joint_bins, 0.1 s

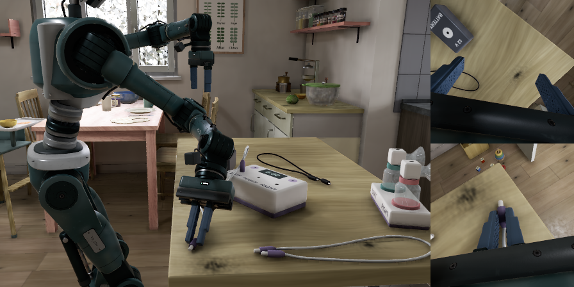R joints 56 -5 98 104 -81 -50 -141, 165 -628 17, -46 -53 -71, -76 65 1, 12. L joints 102 6 -86 88 -78 95 -98, 414 -49 251, 0 0 -100, 0 100 0, 110. Torso joints 446. Base. Camera -81 -1254 374, 40 88 -24, 91 -41 1

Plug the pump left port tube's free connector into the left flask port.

133 128 125 133 126 125 123 0 128 128 128 128 128 128 128 255 128 128 128 128
